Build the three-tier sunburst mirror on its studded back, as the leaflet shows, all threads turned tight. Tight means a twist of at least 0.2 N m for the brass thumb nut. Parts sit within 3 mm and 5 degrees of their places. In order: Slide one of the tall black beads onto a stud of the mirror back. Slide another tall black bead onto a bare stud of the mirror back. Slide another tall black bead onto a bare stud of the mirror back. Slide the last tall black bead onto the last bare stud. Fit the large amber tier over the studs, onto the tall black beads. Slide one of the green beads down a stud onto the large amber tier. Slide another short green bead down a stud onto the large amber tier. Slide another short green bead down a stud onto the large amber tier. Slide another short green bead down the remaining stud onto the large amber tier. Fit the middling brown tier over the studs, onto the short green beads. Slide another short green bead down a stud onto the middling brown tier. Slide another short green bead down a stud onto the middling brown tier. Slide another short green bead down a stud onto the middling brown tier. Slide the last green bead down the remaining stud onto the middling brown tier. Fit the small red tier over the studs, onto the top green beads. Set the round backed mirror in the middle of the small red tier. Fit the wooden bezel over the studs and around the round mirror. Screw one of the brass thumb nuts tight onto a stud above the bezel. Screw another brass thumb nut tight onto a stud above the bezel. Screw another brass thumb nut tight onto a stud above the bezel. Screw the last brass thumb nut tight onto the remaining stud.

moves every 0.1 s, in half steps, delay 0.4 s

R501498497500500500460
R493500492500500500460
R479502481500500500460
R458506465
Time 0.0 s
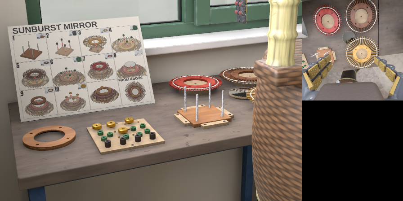C520 R581555574500600500597500526132e589411500

R436512451500500500460
R420516439500498500460
R411518432501498502460
R411518430501498502460
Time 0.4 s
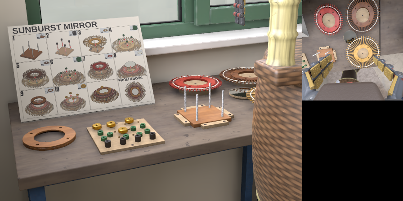C520 R578555572500600500597500526125e588411500

R411518430501500502460
R411520430499500503460
R411520430499498503460
R411518432499498503462
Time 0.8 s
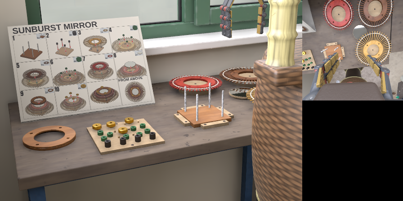C520 R561559560500600500596500526089e581410495

R411518430
R411520430
R411520430
R409518430
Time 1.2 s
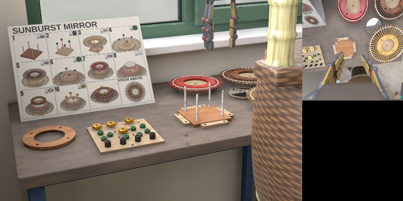C520 R542564545501600501596499527053e572410490

R409518430499498503500
R411520430
R411520432
R411518432
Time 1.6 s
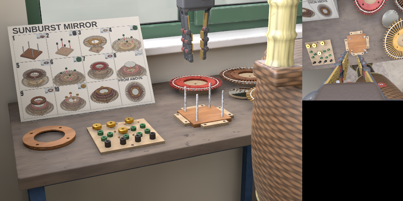C520 R523568531501600501596499527028e562412486

R411518430
R411522430
R412528433499498503500
R420542439
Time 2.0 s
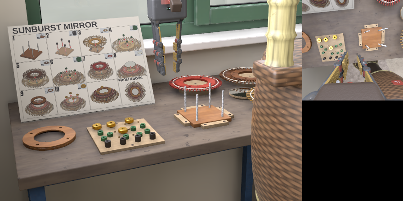C520 R505573517501600501596498528028e551415482

R431556446
R449572457
R466580471
R480574483
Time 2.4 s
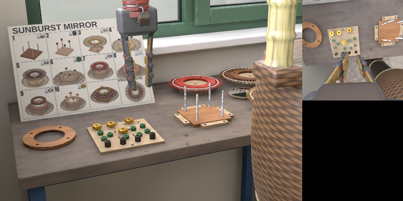C520 R486579503502600501596498529028e538420477

R491556492
R499532498
hold
R502498499
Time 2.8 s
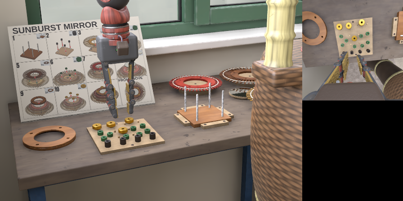C520 R476594495502600500596498529028e525432476

hold
hold
hold
hold
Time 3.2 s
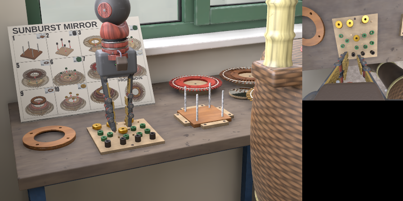C520 R475600495501600500596499529028e520438477

R504494499
hold
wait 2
R505510496500498500500
R507522496
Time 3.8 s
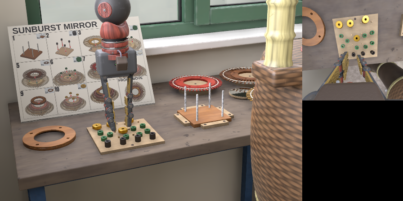C520 R475600495500600500596500529028e521438477

R510534497
R506536498
R506532498
R504522499
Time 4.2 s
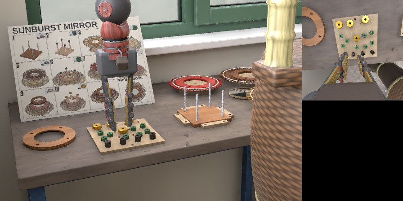C520 R475601495500600500596500529028e520438477

R502508499
hold
hold
hold
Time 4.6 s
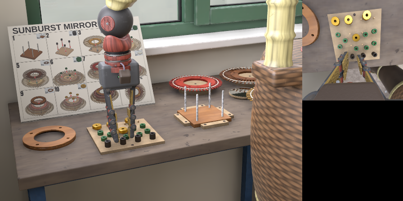C520 R477609494501600500596499530028e517444478

hold
R502496499501500502481
hold
hold
hold
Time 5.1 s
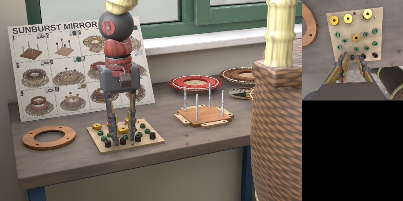C520 R477610494501600500596500530028e517445479

R501498497
hold
hold
hold
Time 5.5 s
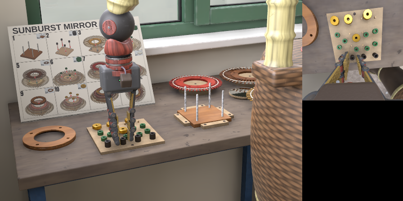C520 R477610494500600500596500530020e517445479

R502490499500500500495
R502480499
R502460499
R504440499
R507420502
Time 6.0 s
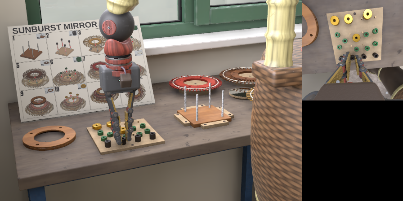C520 R477610494500600500596500530014e517445478

R514406510
R526408530
R543422551
R559448567
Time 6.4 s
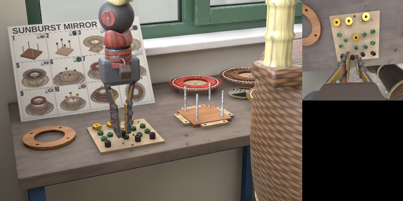C520 R477603494499600500596500530014e520439477

R566472578
R570490583
R573496584
R572498582
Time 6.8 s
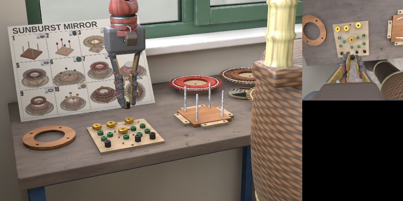C520 R482586500499600500595501530013e531426477

R572498582
R573498584
R573496584
R570500581
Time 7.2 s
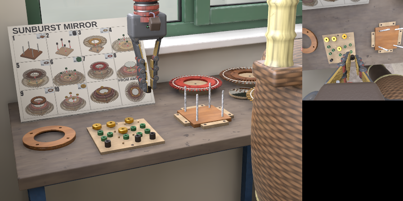C520 R495583517499600499596501530013e541423486

R565506574
R552514557
R529524533
R512524511
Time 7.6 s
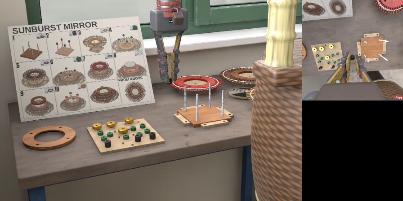C520 R509582534499600499596501530013e548423495

hold
R501500497
hold
hold
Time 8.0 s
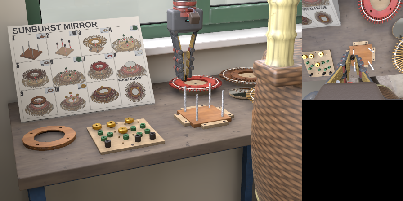C520 R519586546499600499596501529013e553426503

R503498501
hold
hold
R502498499
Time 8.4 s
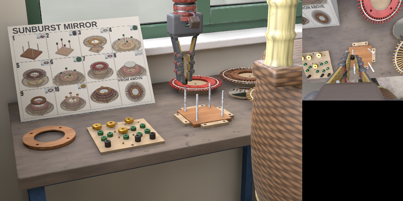C520 R519587546500600500596500530013e552427503

hold
hold
hold
hold
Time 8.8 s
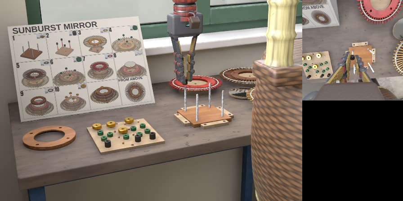C520 R519588547500600500596500530013e552428504

R504498499
R506502498
R504504499
R502506499
R502506499
R503506497
R503506497
hold
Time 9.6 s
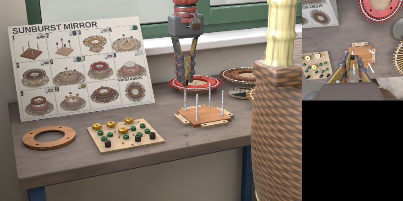C520 R520589547500600500596500530013e552428504

R502502499
hold
hold
hold
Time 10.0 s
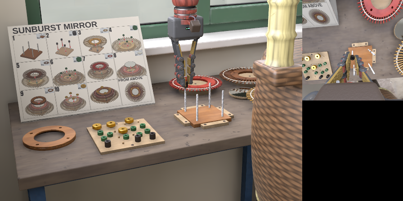C520 R520590547500600500596500530013e551430505

hold
R503496497
R503494495
hold
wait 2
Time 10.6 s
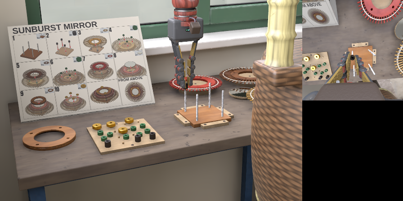C520 R520591547500600500596500530013e551430505

R504512499
R504530499
R502548499
R500554500
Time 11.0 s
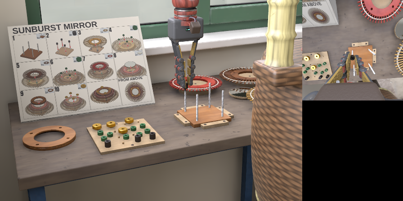C520 R520591546500600500596500530013e551430505

R501556497
R503552497
R504538499
R504522499
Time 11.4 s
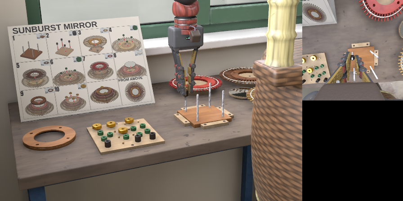C520 R520598546500600500596500530013e549434508

R502508499
hold
hold
R502498499500500500514
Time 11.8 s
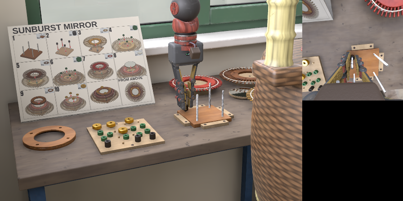C520 R520608546500600500596500530013e546442513

hold
hold
hold
hold
hold
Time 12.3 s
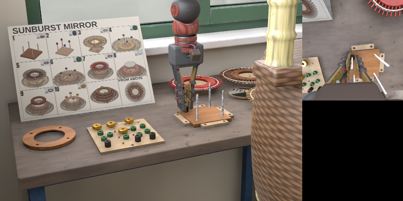C520 R520609546500600500596500530013e545443513

hold
R501494497
R501486497
R502472499
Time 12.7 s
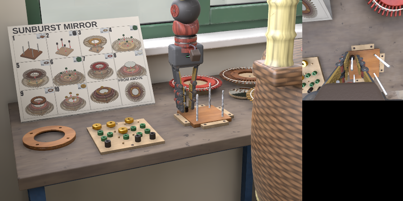C520 R520610546500600500596500530025e545444513

R502448499
R501426497
R499410496
R494410487
